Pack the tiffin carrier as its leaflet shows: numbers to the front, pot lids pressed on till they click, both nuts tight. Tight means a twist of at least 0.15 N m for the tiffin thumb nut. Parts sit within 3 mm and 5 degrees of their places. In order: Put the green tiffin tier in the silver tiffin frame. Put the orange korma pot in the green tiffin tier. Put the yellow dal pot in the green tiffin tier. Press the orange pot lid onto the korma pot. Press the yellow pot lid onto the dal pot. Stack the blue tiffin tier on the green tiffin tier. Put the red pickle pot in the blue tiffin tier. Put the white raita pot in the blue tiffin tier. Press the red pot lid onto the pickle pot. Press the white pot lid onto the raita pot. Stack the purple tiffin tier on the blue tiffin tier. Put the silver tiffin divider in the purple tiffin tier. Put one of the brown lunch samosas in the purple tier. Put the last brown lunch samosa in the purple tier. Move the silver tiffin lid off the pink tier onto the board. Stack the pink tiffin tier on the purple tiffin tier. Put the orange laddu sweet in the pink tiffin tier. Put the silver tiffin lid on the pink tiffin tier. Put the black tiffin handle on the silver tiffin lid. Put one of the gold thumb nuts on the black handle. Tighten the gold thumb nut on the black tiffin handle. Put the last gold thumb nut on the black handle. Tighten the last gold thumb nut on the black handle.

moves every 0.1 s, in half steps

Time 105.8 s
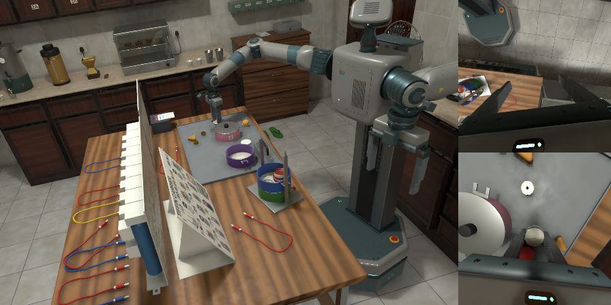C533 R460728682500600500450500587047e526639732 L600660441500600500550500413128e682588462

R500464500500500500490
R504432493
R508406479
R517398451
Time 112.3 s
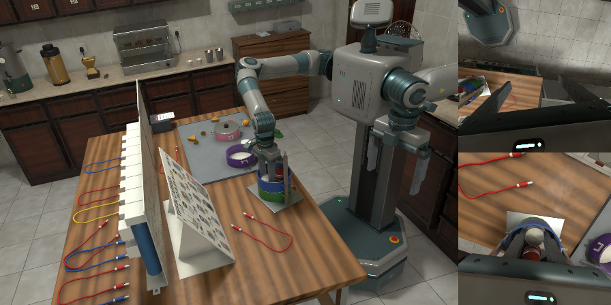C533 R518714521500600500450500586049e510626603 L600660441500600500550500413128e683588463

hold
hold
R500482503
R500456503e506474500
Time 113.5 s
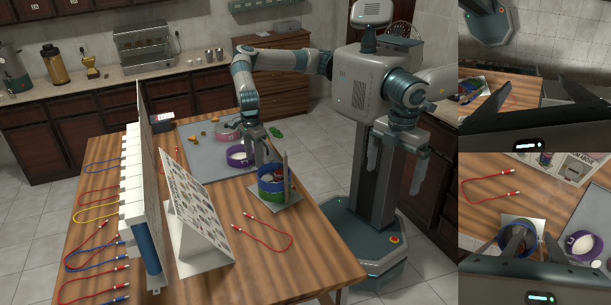C533 R506695529500600500450500586055e506615616 L600660441500600500550500413128e682588463

R462498642
R465498642
R464498643e475494632
R464500643e483494631
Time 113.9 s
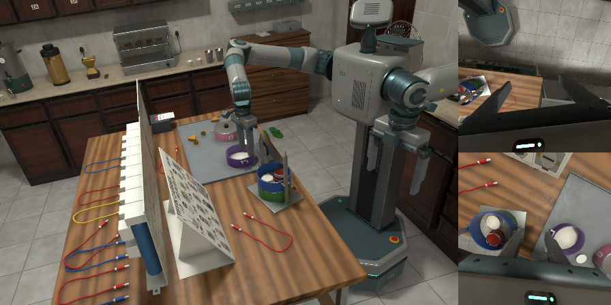C533 R499694553500600500449500586055e500613638 L600660441500600500550500413128e683588463

R465500644
R465502644
R465504644
R465508644
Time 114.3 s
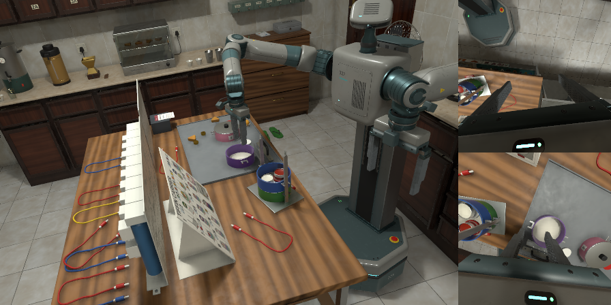C533 R493695576500600500450500586055e499614661 L600660441500600500550500413128e683588463

R465510644
R464510643
R464512643e524522625
R464512643e530522623
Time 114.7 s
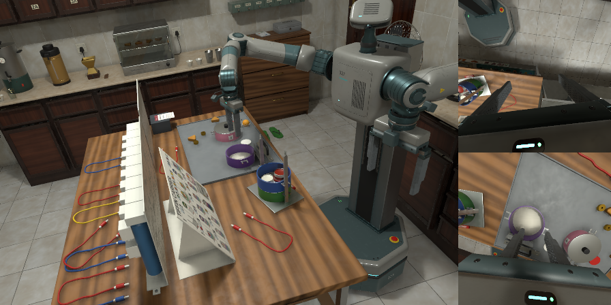C533 R487697599500600500450500586055e501617682 L600660441500600500550500413128e683588463

R467514643e535524620
R468514645e540530616
R472514643e545532613
R476514645e550534609
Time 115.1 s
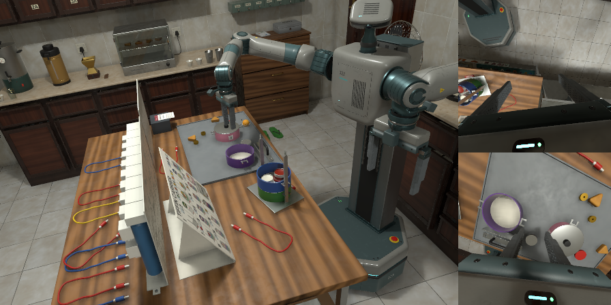C533 R482699619500600500449500586055e507622702 L600660441500600500550500413128e682588463

R481514646e556534607
R486514647
R490514645
R496514646
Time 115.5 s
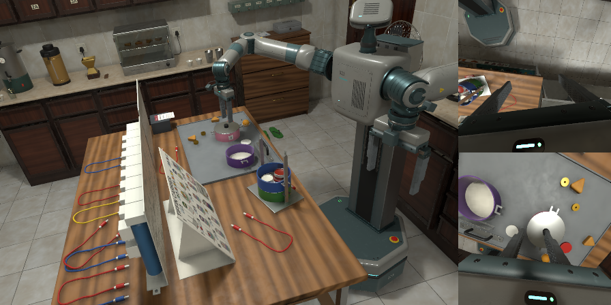C533 R478702645500600500449500586055e517628720 L600660441500600500550500413128e682588463

R499514646
R502516646
R503522644
R505534640
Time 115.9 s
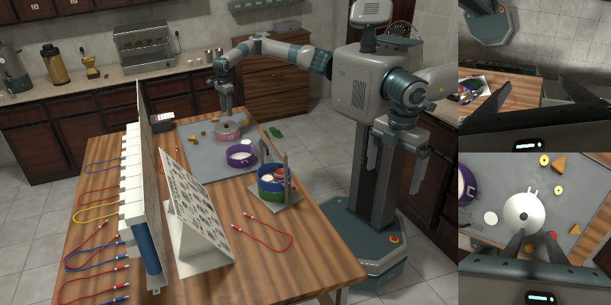C533 R477704665500600500449500586055e530636735 L600660441500600500550500413128e682588463

R504552625
R503572601
R502576569
R503568538
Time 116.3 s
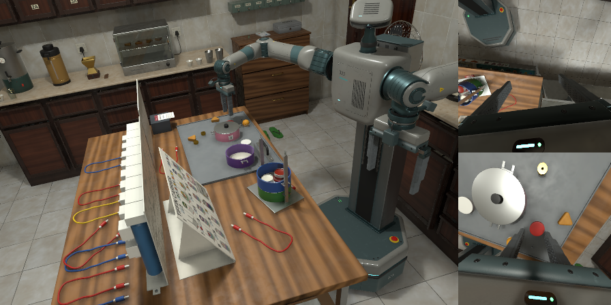C533 R478714685500600500450500586055e539643744 L600660441500600500550500413128e682588463

R502546517
R503526506
hold
hold
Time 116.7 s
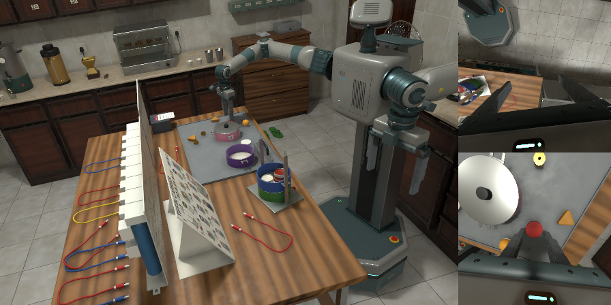C533 R478720687500600500449500586055e540644744 L600660441500600500550500413128e682588463

hold
hold
R501498501
R501498501500500500511
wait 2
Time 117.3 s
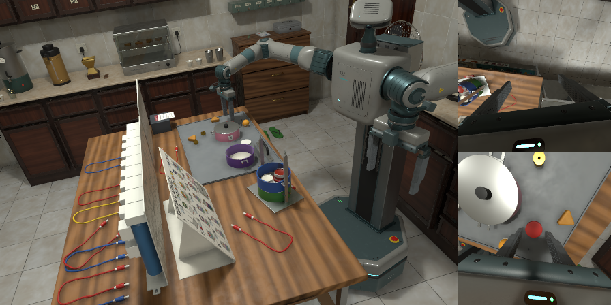C533 R478721688500600500450500586066e540644744 L600660441500600500550500413128e682588463

hold
R503502500
R503522497
R503544497
R503556497
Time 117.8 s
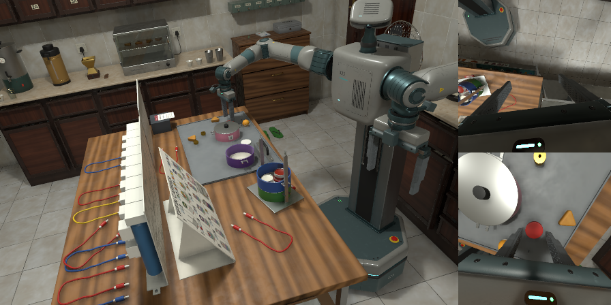C533 R478724687500600500450500586066e540644744 L600660441500600500550500413128e682588463

R501552499
R501534499
hold
R503504500499502501500
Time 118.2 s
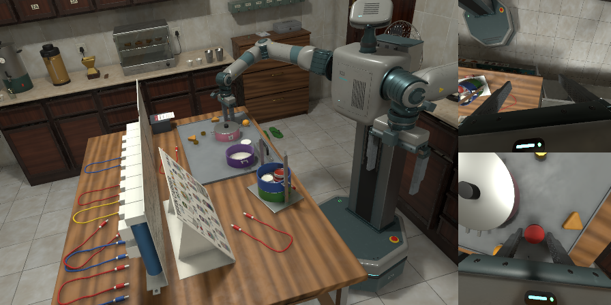C533 R478731687501600500450500586066e539644743 L600660441500600500550500413128e682588463

R503500500
hold
hold
R503498500500500500460
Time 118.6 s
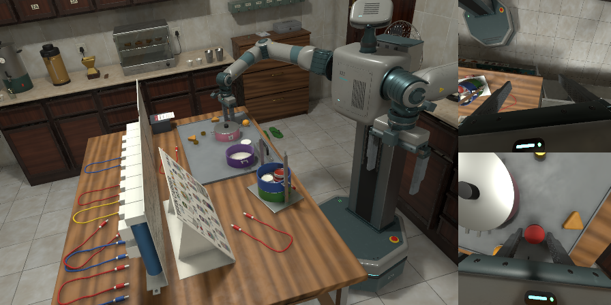C533 R478731687500600500450500587066e539644743 L600660441500600500550500413128e682588463

R503498500500500500460
R501498501500500500460
R501498501500500500490
R500486500500500500490
R501464499500500500490
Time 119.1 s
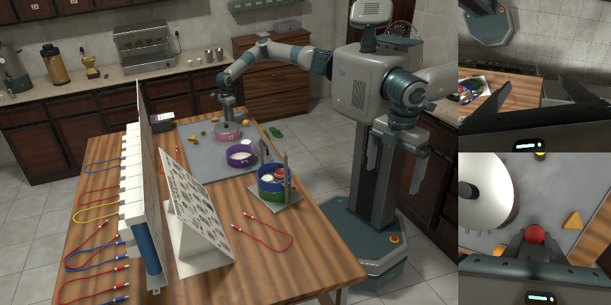C533 R478731687500600500450500587053e539644743 L600660441500600500550500413128e682588463

R509434489
R521408472
R536400448
R554410423
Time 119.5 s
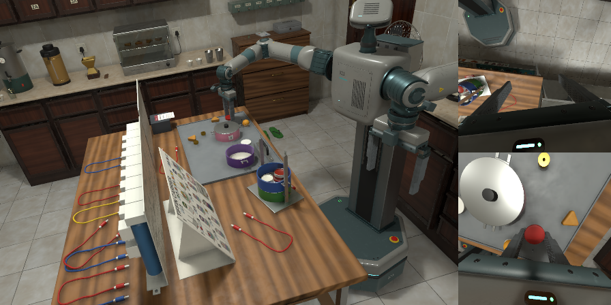C533 R480719683500600500450500587053e540643744 L600660441500600500550500413128e682588463

R566424403e467472476 Le496500498
R573436391
R576440385
R579444383
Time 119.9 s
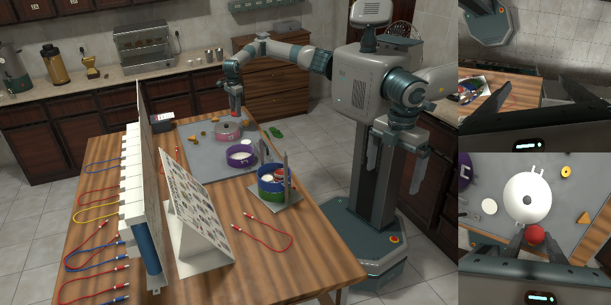C533 R490707667499600500450499587053e535639740 L600660441500600500550500413128e682588462

R581446384
R581448381499498499500e436446434
R582456380e432438421
R582468377e427438407
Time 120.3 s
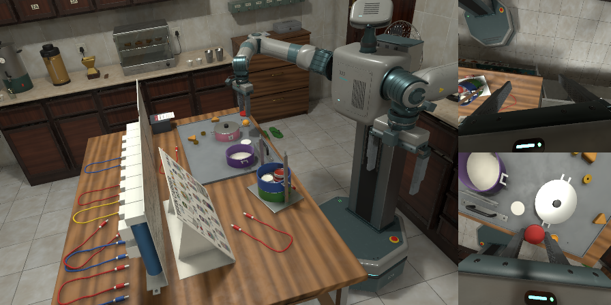C533 R503699648499600500450499587053e525631730 L600660441500600500550500413128e682588462

R580480374e423438391
R575490370e422438378
R564496364
R552498359
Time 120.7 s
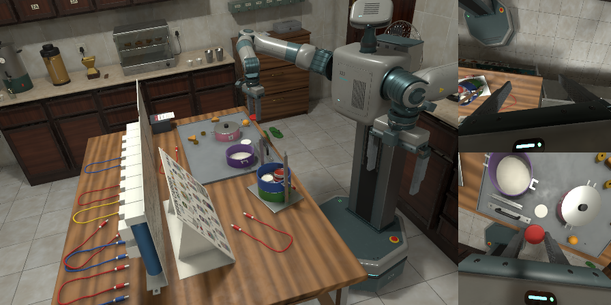C533 R514697628500600501450499586053e513621712 L600660441500600500550500413128e682588462

R539498354
R532500353e444458331
R530500350
R527500350
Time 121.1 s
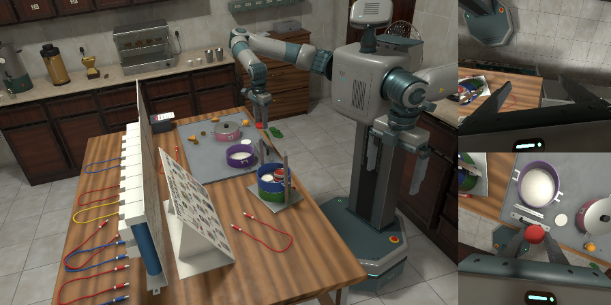C533 R520697605500600501450499586053e503613686 L600660441500600500550500413128e682588463

R525500351
R525500351
R525500351e493490340
R525498351e503492342
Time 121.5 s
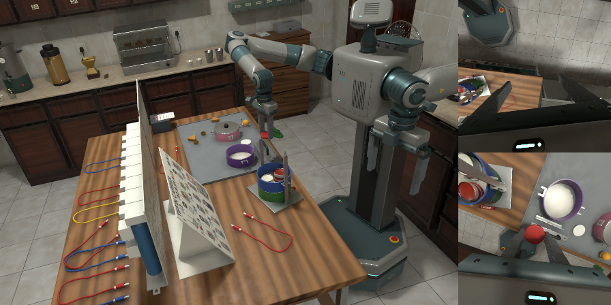C533 R524697580500600501450499586053e499611659 L600660441500600500550500413128e682588463

R524498352e510496346
R524498352e517502351
R524500352
R525500354
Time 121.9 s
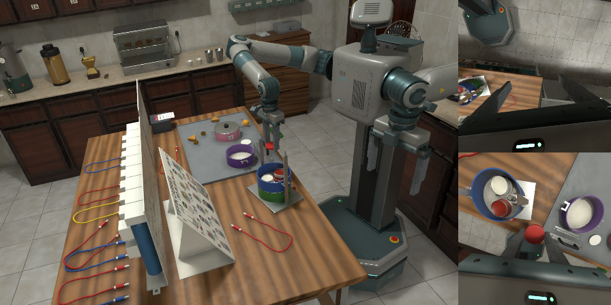C533 R528697557500600501450499586053e502610635 L600660441500600500550500413128e683588463

R524502358
R522504365
R518510390
R513518423
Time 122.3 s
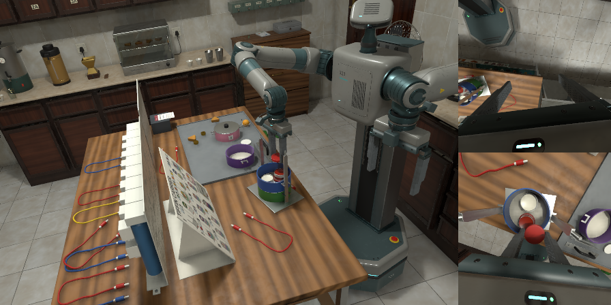C533 R531698534501600501450500586053e507613614 L600660441500600500550500413128e682588463

R506520456
hold
hold
hold
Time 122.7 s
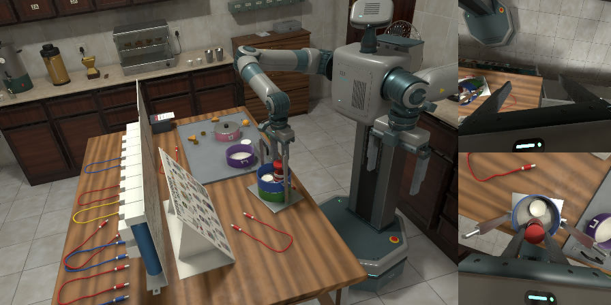C533 R532700529500600500450500586053e509615609 L600660441500600500550500413128e682588463

hold
hold
R501498501
hold
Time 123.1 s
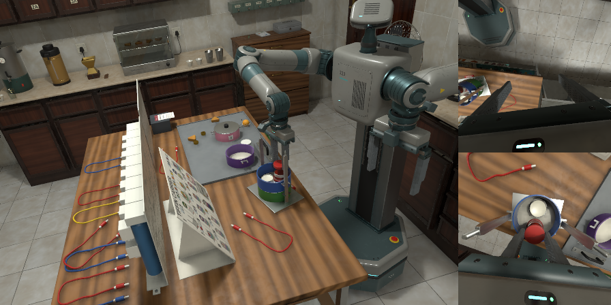C533 R532700529500600500450500586053e509615609 L600660441500600500550500413128e683588463

R501498501
R503498500
hold
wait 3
R498508504
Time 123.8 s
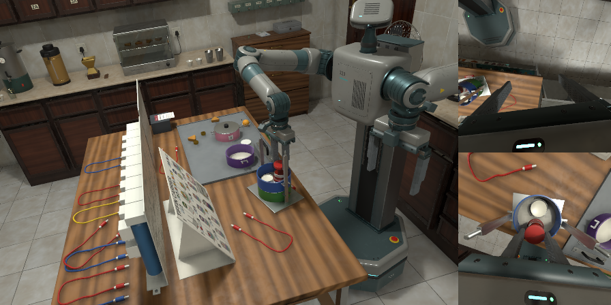C533 R532700528500600500450500586053e509615609 L600660441500600500550500413128e682588463

R496518507500498500500
R496534507
R497544506
R500544503
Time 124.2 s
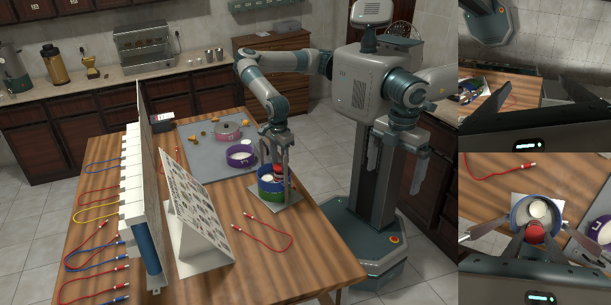C533 R531705529500600500449500586053e509618609 L600660441500600500550500413128e682588463

R501538501
hold
hold
R501502504
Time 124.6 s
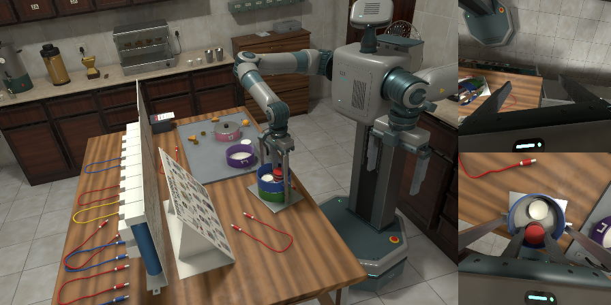C533 R531709529500600500449500586053e508621608 L600660441500600500550500413128e683588463

hold
hold
R501510504
R501518504
R501524504
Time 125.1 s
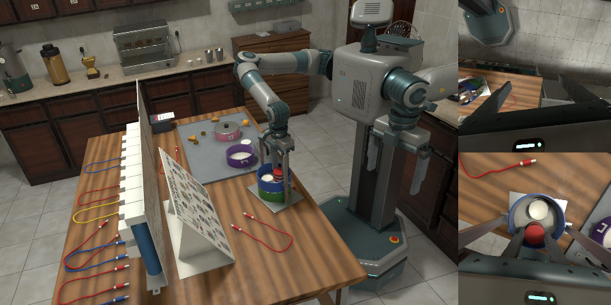C533 R531710529500600500449500586053e508621608 L600660441500600500550500413128e682588463

R501530504
hold
hold
R501520504
R501512504
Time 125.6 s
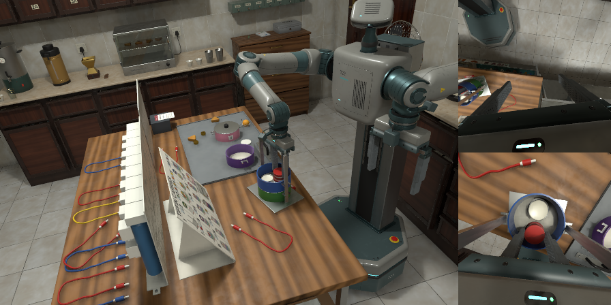C533 R531710529500600500449500586053e508621608 L600660441500600500550500413128e682588462

R501506504
R501502504
R503500503
hold
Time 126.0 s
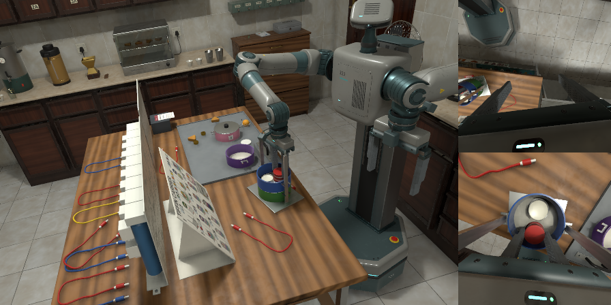C533 R531710529500600500449500586053e508621608 L600660441500600500550500413128e682588463

hold
R503500503500500500514
hold
hold
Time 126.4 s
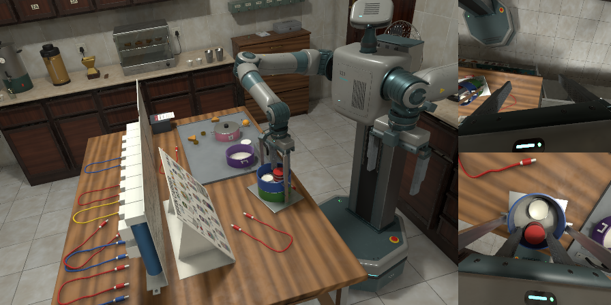C533 R532710529500600500449500586067e508621608 L600660441500600500550500413128e682588463

hold
R500494503
R500470503e504480502
R500442506
R495416521
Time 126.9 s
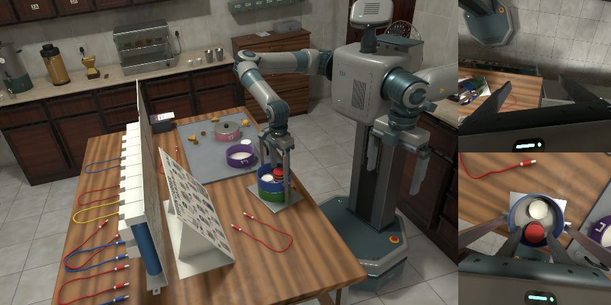C533 R531707529500600500449500586067e509618608 L600660441500600500550500413128e683588463

R489408543
R476430580
R466460611
R460484630
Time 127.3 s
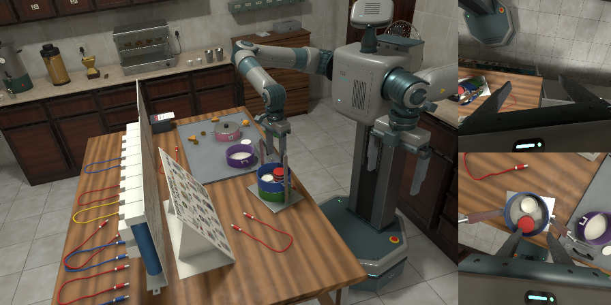C533 R528695538500600500449500586067e506611619 L600660441500600500550500413128e682588463

R457496639
R458498640
R458502640e477500636
R460512639
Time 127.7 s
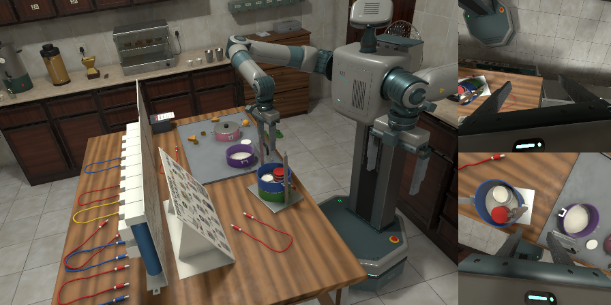C533 R521695560500600499449500586067e500610641 L600660441500600500550500413128e683588462

R460524639501502499500
R460536636
R458544634
R460548633e504536630
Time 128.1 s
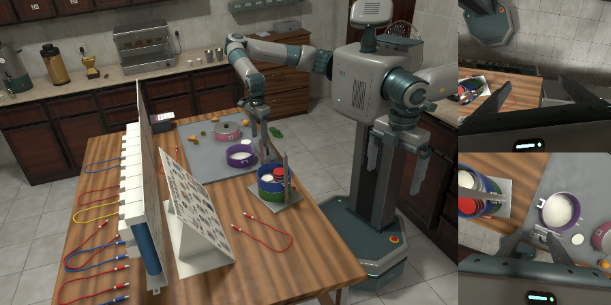C533 R514699581500600499450501586067e499614664 L600660441500600500550500413128e683588462

R460548633
R461548632
R461548632
R460550633
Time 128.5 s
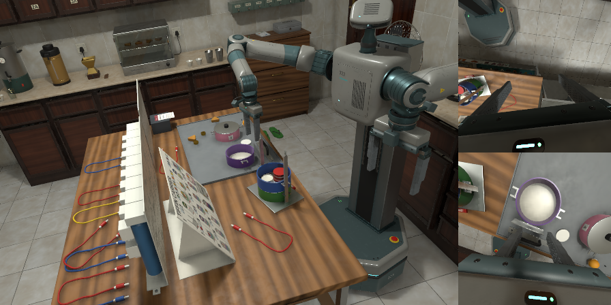C533 R507707602500600500450501586067e501621685 L600660441500600500550500413128e683588462

R461548632e538542623
R464548623e541538612
R468546609e540532596
R479544580e529532566
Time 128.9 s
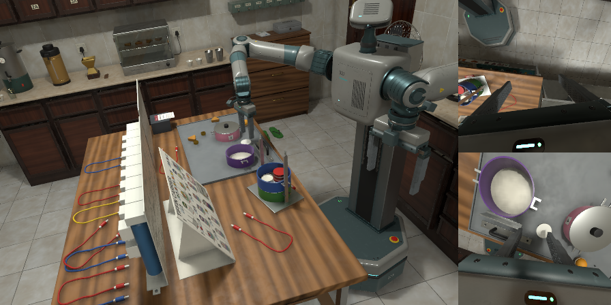C533 R501715622501600500450501586067e507628705 L600660441500600500550500413128e682588462

R485538549e516526537
R493528525e505516514
hold
hold
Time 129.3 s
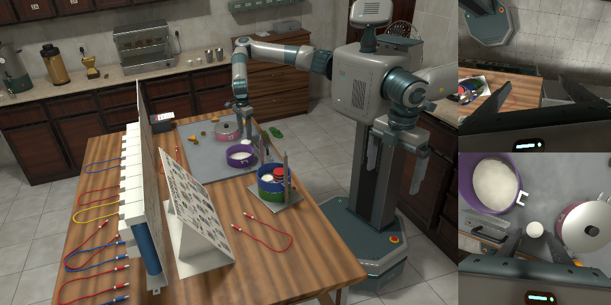C533 R499721628501600500450500586067e509631710 L600660441500600500550500413128e682588462

hold
hold
R503522500
R503546500
R503558500
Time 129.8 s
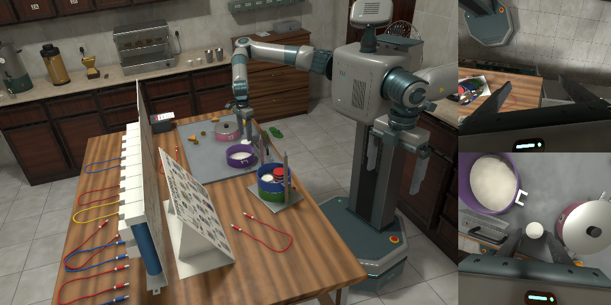C533 R499724628500600500450500586067e509632709 L600660441500600500550500413128e682588462

R500554500
R501536501
hold
hold
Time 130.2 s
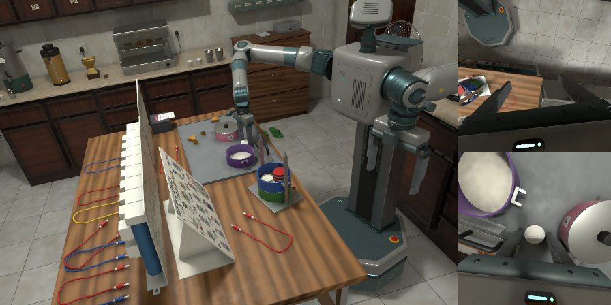C533 R499731628501600500450500586067e508635708 L600660441500600500550500413128e682588462

hold
hold
R501498501500500500460
R501498501500500500460
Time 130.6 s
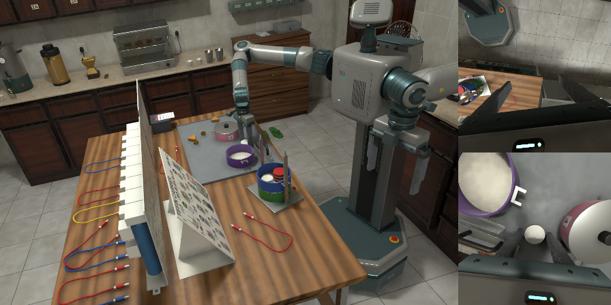C533 R499731628500600500450500586054e508635708 L600660441500600500550500413128e682588462

R501498501500500500460
R501498501500500500490
R501494501500500500490
R501476499499500501490
R504454493
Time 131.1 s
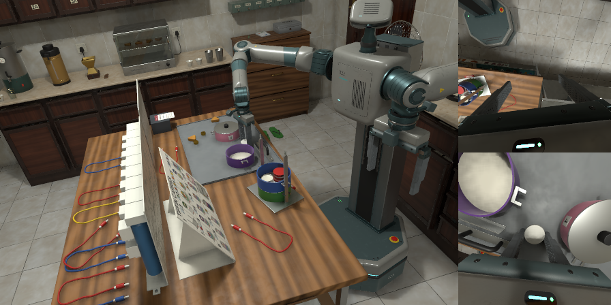C533 R499731628501600500450500586053e508635708 L600660441500600500550500413128e682588462

R514428471e494460479
R525412447e483450456
R537412416e469446420
R546424397501500499500e461450397
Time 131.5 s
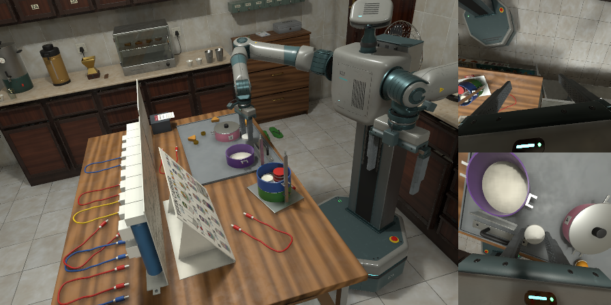C533 R502718621500600499450500586053e507628703 L600660441500600500550500413128e682588462

R551440382e458454375
R555452375e461458364
R557458370e467460359
R559460369e475460356
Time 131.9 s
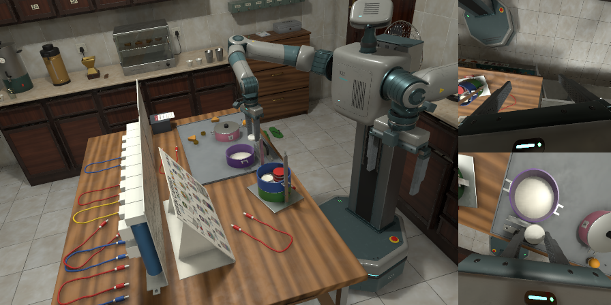C533 R510709601500600501450499586053e500621683 L600660441500600500550500413128e682588462

R560460371
R559460369
R560462371
R559464369
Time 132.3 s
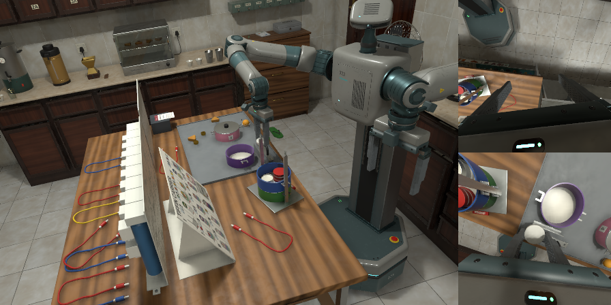C533 R520703580500600501450499586053e498615660 L600660441500600500550500413128e682588463

R559468369
R560470368e522478356
R560474368
R559480366
